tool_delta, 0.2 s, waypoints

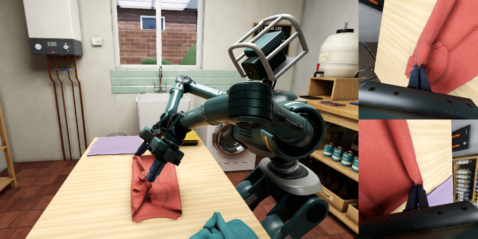R -185 406 909, -66 74 -11, -73 -67 -12, 4. L -88 362 625, -50 83 -26, 75 56 36, 3. Base. Camera 1230, 0 26 97, 100 -1 0

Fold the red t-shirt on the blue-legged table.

R500500500500500500502 L504478494491501507497 B500500500
